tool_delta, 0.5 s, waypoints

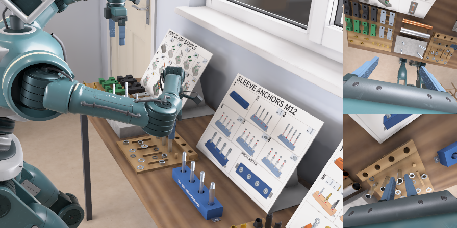R 24 707 1357, -1 100 -1, 14 0 -99, 25. L -188 459 1645, 0 100 0, 40 0 -92, 110. Base. Camera 1547, 1 42 91, 100 -4 0

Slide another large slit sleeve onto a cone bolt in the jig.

R500500511500500500500 L500500500 B500500500
